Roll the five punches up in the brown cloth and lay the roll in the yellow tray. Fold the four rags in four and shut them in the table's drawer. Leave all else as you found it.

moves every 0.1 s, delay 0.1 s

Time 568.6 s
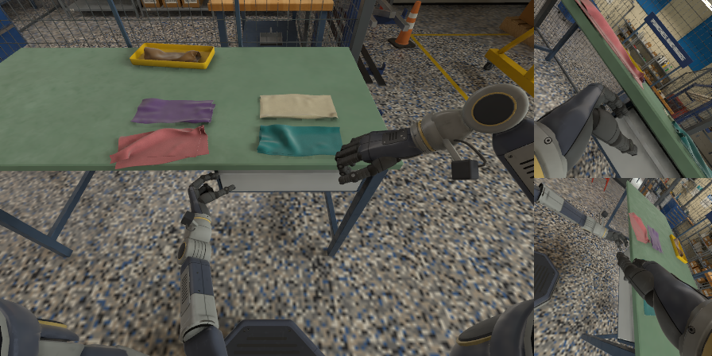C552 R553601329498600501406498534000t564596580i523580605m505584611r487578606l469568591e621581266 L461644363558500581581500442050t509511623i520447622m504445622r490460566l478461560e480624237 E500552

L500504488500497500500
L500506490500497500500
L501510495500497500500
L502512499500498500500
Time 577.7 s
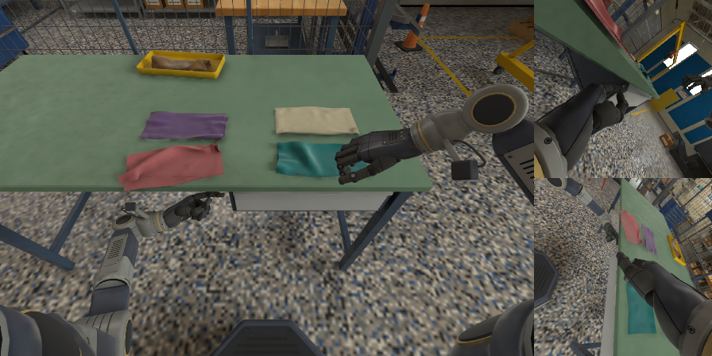C552 R553601329498600501406498534000t564596580i523580605m505584611r487578606l469568591e621581265 L462649334594500466466500406000t533422594i529390621m505460564r491463559l478463554e426627257 E500552

L507499505
L506499503
hold
hold
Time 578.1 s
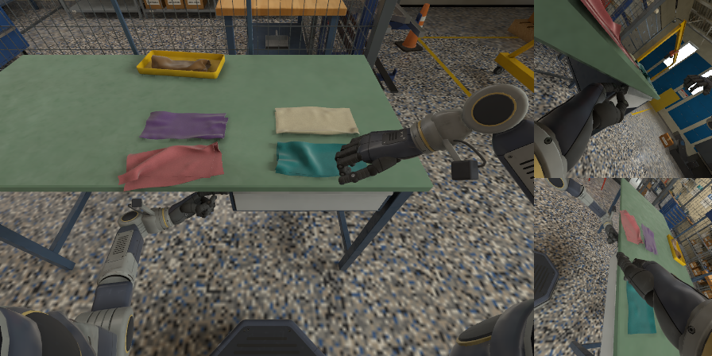C552 R553601329498600501406498534000t564596580i523580605m505584611r487578606l469568591e621581265 L465649336594500466466500406000t533422594i529390621m505460564r491463559l478463554e427627258 E500552

hold
L501500500
L502500500
L504499500
L505499500
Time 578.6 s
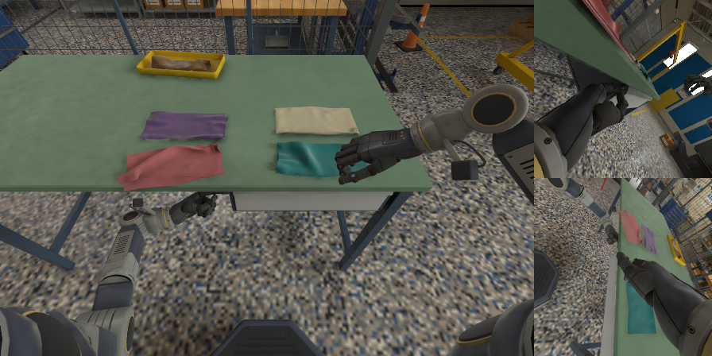C552 R553601329498600501406498534000t564596580i523580605m505584611r487578606l469568591e621581265 L466649336594500466466500406000t533422594i529390621m505460564r491463559l478463554e427627258 E500552

L505500500
L505500500
L505499499
L507499498
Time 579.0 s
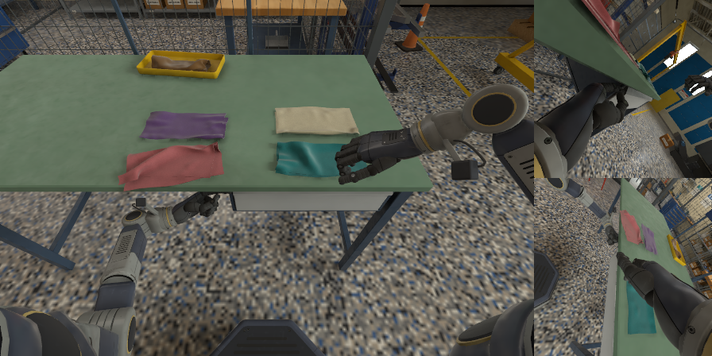C552 R553601329498600501406498534000t564596580i523580605m505584611r487578606l469568591e621581266 L467649337594500467467500406000t533422594i529391622m505460564r491463559l478463554e428628258 E500552

L509500498500501500500
L510500498
L512500498
L514499497i501497499
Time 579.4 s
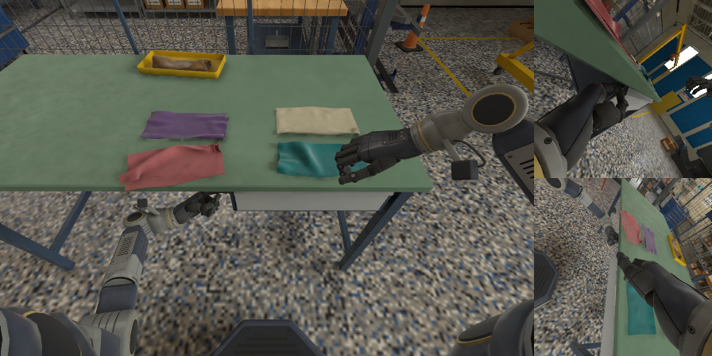C552 R553601329498600501406498534000t564596580i523580605m505584611r487578606l469568591e622581266 L469649337595500469469500405000t533422594i528393622m505460564r491463559l478463554e430628257 E500552

L515499497i501495498
L515500496
L515500496i502493498
Li502493497
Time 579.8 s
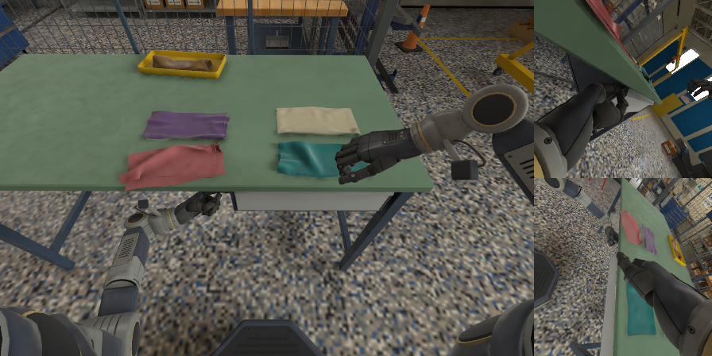C552 R554601329498600501406498534000t564596580i523580605m505584611r487578606l469568591e622581266 L469649338596499472472500404000t533422594i528394623m505460564r491463559l478463554e431628256 E500552

Li502492497
Li502491497
Li502491497
L516499496i502490496
L518499496
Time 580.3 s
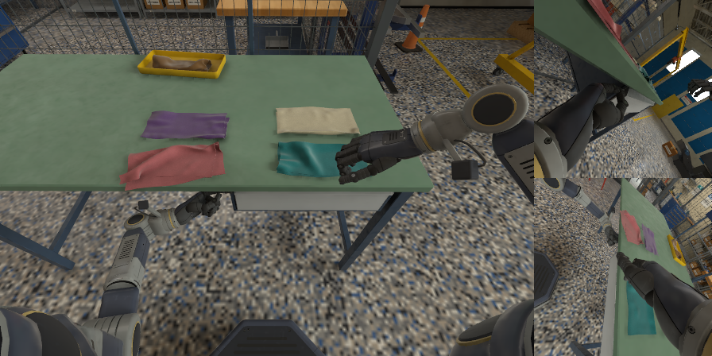C552 R554601329498600501406498534000t564596580i523580605m505584611r487578606l469568591e622581266 L469649338596499472472500404000t533422594i528395623m505460564r491463559l478463554e431629256 E500552

L520500496i502488495
L521500496
L522499496i502487495
L523499496i503486494
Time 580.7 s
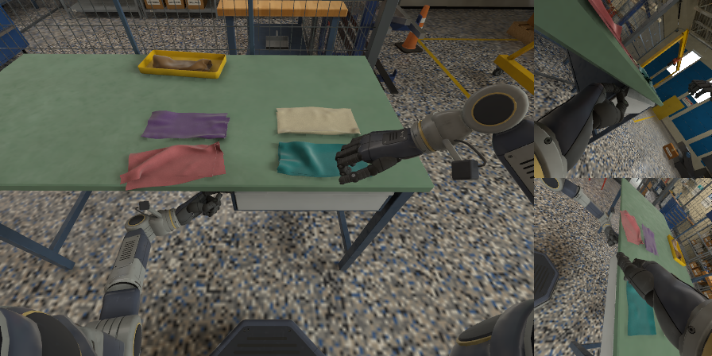C552 R554601329499600501406498534000t564596580i523580605m505584611r487578606l469568591e623581266 L470649338597499474474501403000t533422594i528395623m505460564r491463559l478463554e433629255 E500552

L524500496i503485494
L525500496
Li503483493
hold
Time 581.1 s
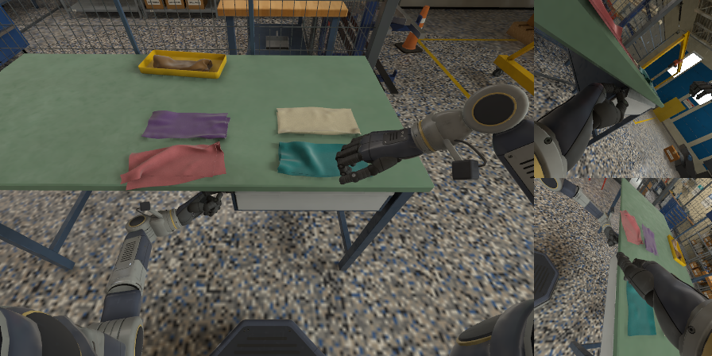C552 R554601329499600501406498534000t564596580i523580605m505584611r487578606l469568591e623581266 L471649339597499476476501403000t533422594i528397623m505460564r491463559l478463554e434629255 E500552

Li504482492
Li504481492
Li504480491
L525499494i504479491
L525499492i504478490
L525499491i505478490
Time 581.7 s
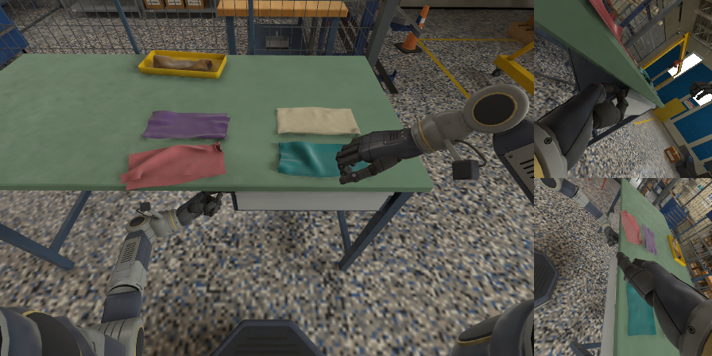C552 R554601329499600501406498534000t564596580i523580605m505584611r487578606l469568591e623581266 L471649338597499476476501403000t533422594i528395623m505460564r491463559l478463554e434630254 E500552

L525499491i505478489
L525499491i505479489
L525499491i505480489
hold
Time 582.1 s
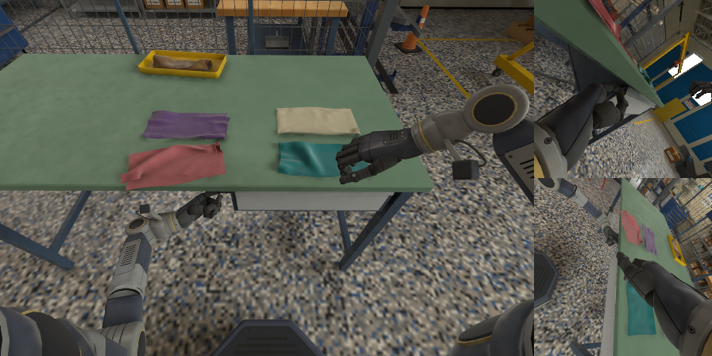C552 R554601329499600501406498534000t564596580i523580605m505584611r487578606l469568591e623581266 L471649336597499476476500403000t533422594i528387619m505460564r491463559l478463554e436630252 E500552

Li506481489
Li505483491
Li505484492
hold
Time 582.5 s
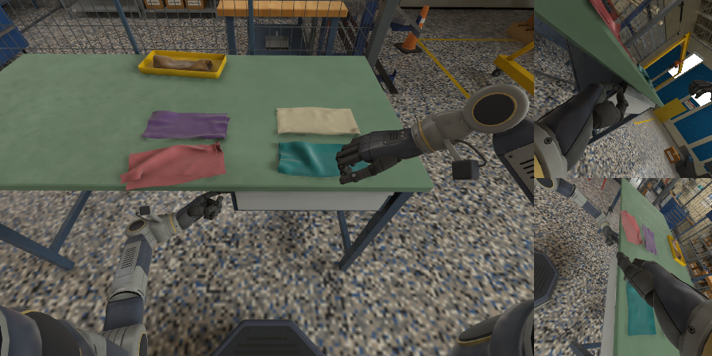C551 R554601329499600501406498534000t564596580i523580605m505584611r487578606l469568591e623581266 L472649336597499477477500403000t533422594i529385619m505460564r491463559l478463554e436630252 E500552

L523498496i505490494
L523498495
L523499495i505492495
L523499494i505493495
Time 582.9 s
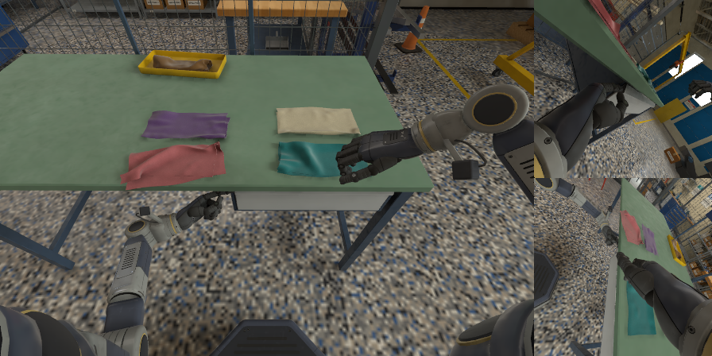C552 R554601329498600501406498534000t564596580i523580605m505584611r487578606l469568591e623581266 L472649335597499477477500403000t533422594i529383619m505460564r491463559l478463554e437630251 E500552

L523499493i505494496
L522499493i505496497
L522498494i505496497
Li505498498
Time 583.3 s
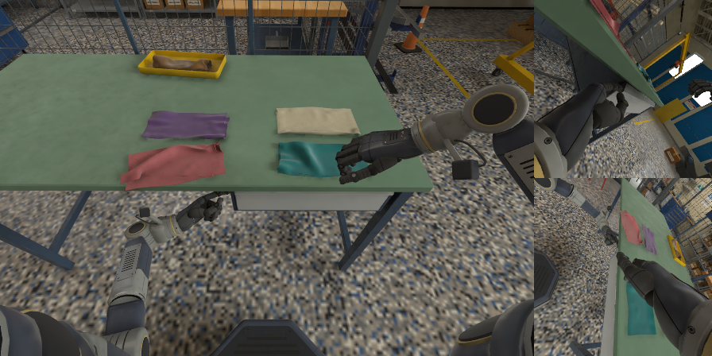C552 R554601329498600501406498534000t564596580i523580605m505584611r487578606l469568591e623581266 L472649334597499477477500403000t533422594i530380617m505460564r491463559l478463554e437631250 E500552

hold
Li505500499
Li505501500
L521498494i505502501
L521498493i504504502
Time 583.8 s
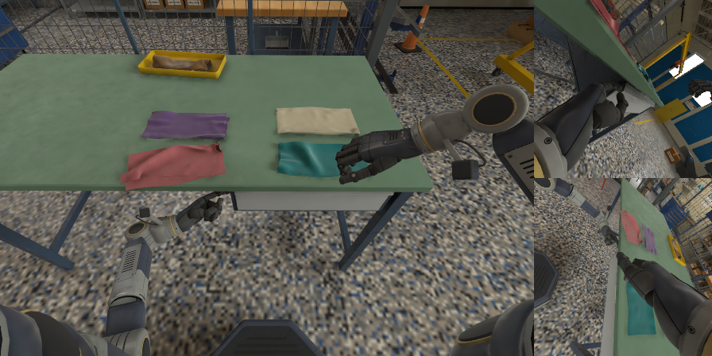C552 R554601329498600501406498534000t564596580i523580605m505584611r487578606l469568591e623581266 L472649334597499477477500403000t533422594i530379616m505460564r491463559l478463554e438631249 E500552

L521498492i504505503
L521498491i504508503
Li503510504
Li503512505
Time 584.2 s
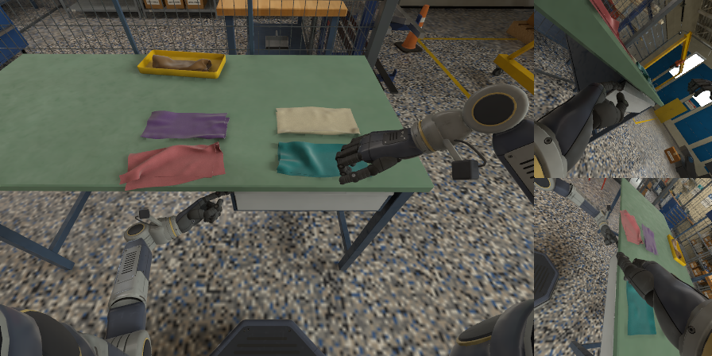C552 R554601329498600501406498534000t564596580i523580605m505584611r487578606l469568591e623581266 L472649333597499477477499403000t533422594i530377615m505460564r491463559l478463554e438631249 E500552

Li503513506
Li503515507
Li503517508
L520498491i502518508
L521498490i502520508
L521498489i502521509
L521498488i501523509
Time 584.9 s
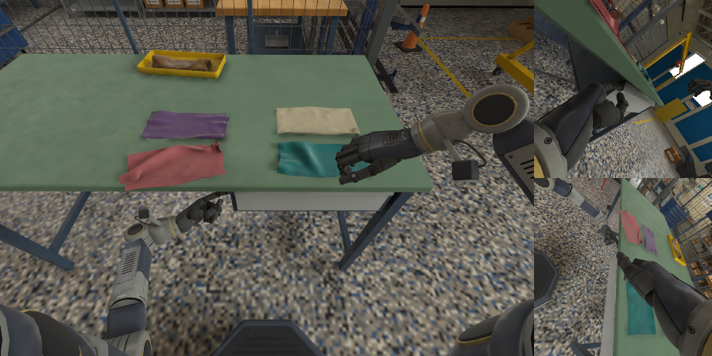C552 R554601329498600501406498534000t564596580i523580605m505584611r487578606l469568591e623581265 L472649332597499477477499403000t533422594i530377615m505460564r491463559l478463554e438631248 E500552

L521498488i501525510
L520498489
Li501528511
Li500530511
Li500532511
L520498488i499534512
L520498487i499536511
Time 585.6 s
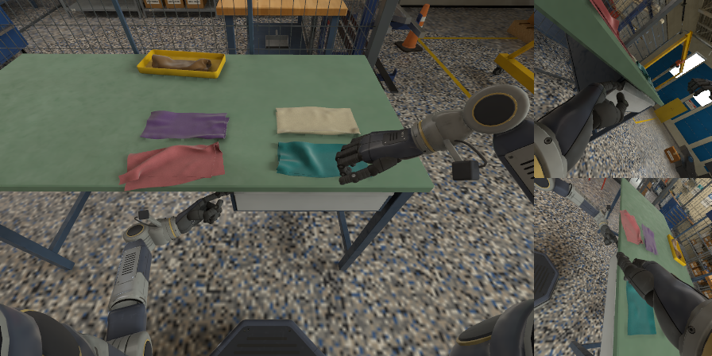C552 R554601328498600501406498534000t564596580i523580605m505584611r487578606l469568591e622581265 L472649332597499477477499403000t533422594i531377615m505460564r491463559l478463554e438631247 E500552

L520498486i498537511
L520498485i498538511
Li498539511
Li497532507
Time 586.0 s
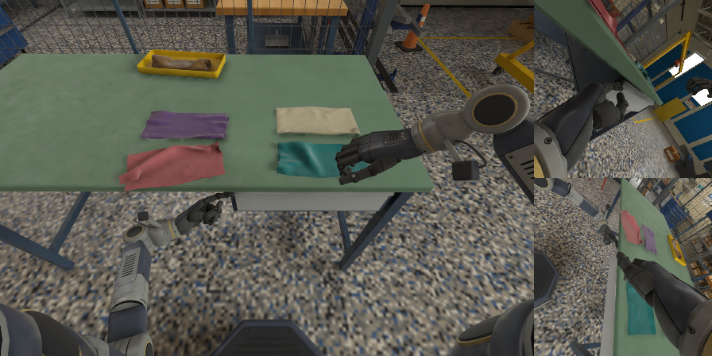C552 R554601328498600501406498534000t564596580i523580605m505584611r487578606l469568591e622581265 L471648331597499477477499403000t533422594i531386619m505460564r491463559l478463554e439631247 E500552

Li496532507
Li496533507
Li495533507
L518500490i495533506
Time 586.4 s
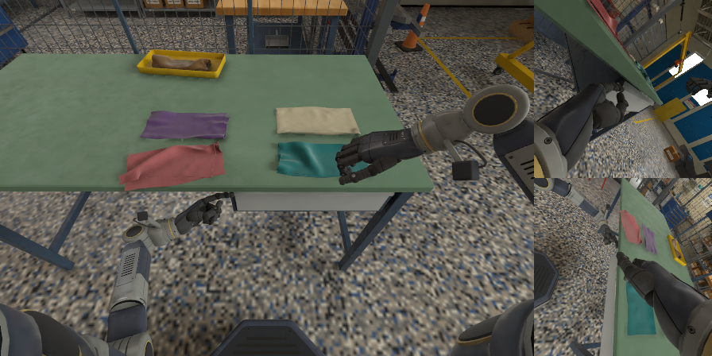C552 R554601328498600501406498534000t564596580i523580605m505584611r487578606l469568591e622581265 L475649329596499472472500404000t533422594i529409626m505460564r491463559l478463554e439631247 E500552

L501498500i499494499
L490499504i501479497
L487500505i502479496
L486500504i501486496
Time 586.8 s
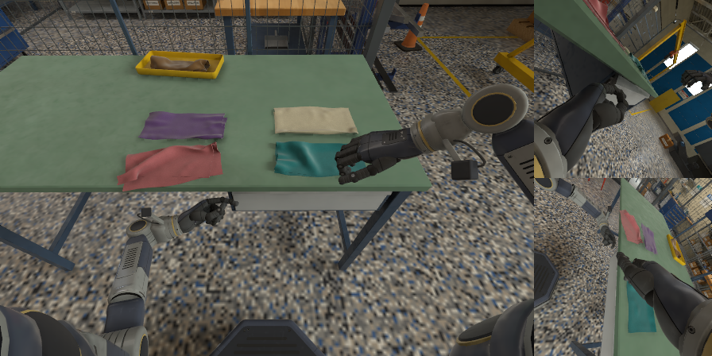C552 R553601329498600501406498534000t564596580i523580605m505584611r487578606l469568591e621581265 L471649330594500467467500406000t533422595i528395623m505460564r491463559l478463554e434630251 E500552

L486499503500500500500e488497506
L486499501500499500500
L484499499500498500500
L484499499500498500500i500499500
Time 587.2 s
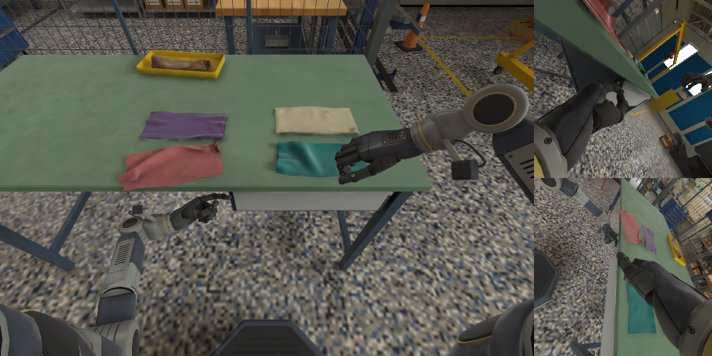C552 R553601329498600501406498534000t564596580i523580605m505584611r487578606l469568591e621581266 L464648331595500469469500405000t533422595i529391621m505460564r491463559l478463554e430629253 E500552

L486499500500497500500
L493498504501494500500
L501496508501491500500
L505495510500489500500
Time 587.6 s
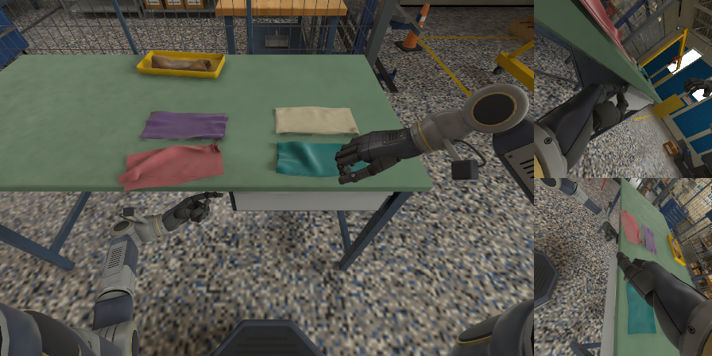C552 R553601329498600501406498534000t564596580i523580605m505584611r487578606l469568591e621581266 L462648334597500476476500403000t533422595i529390621m505460564r491463559l478463554e432630251 E500552

L505495511500489500500
L505495511500489500500
L506496510500489500500
L505496510500489499500
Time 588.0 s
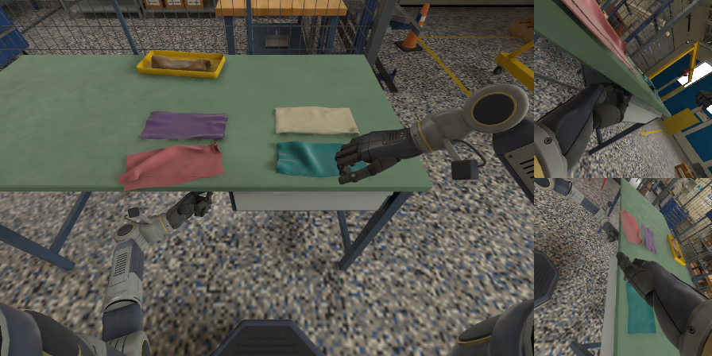C552 R553601329498600501406498534000t564596580i523580605m505584611r487578606l469568591e621581266 L465646340600500495495500400000t533422595i529390621m505460564r491463559l478463554e438631246 E500552

L505496509500490499500
L504496507500492500500
L503497505500494500500
hold
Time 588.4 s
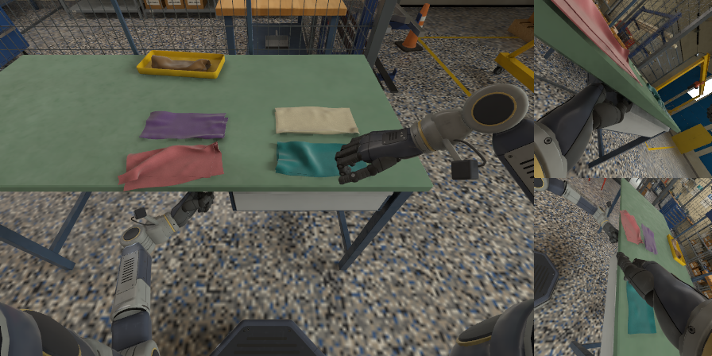C552 R553601329498600501406498534000t564596580i523580605m505584611r487578606l469568591e621581266 L467644344600500506506500400000t533422595i529390621m505460564r491463559l478463554e442632244 E500552

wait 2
Lt501499500i500498499m500500501
Lt510496499i500489494m500503515r500503504l500500501
Lt518487494i499481490m499480551r499497533l500501517
Lt520481487i498474481m499425558r495457561l493480545
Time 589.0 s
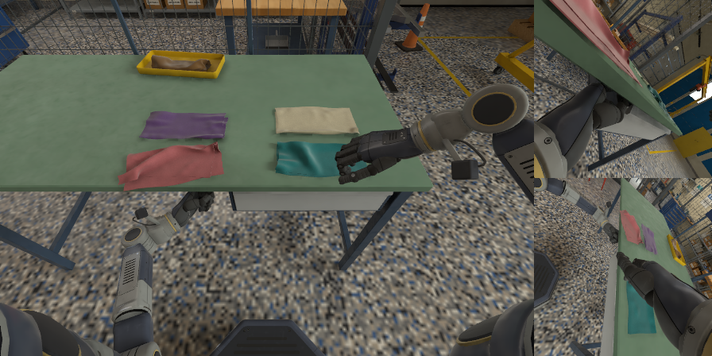C552 R553601329498600501406498534000t564596580i523580605m505584611r487578606l469568591e621581266 L467645344600500506506500400000t541418595i529379616m505463584r491467568l478464558e443632243 E500552

L499497500t516478478i498481484m499392525r492399539l481435542
Lt511485481m500412492r493396504l481416512
Lt508494488i500493493m500457480r497434478l486437488
Lt509502498i499499500m500491493
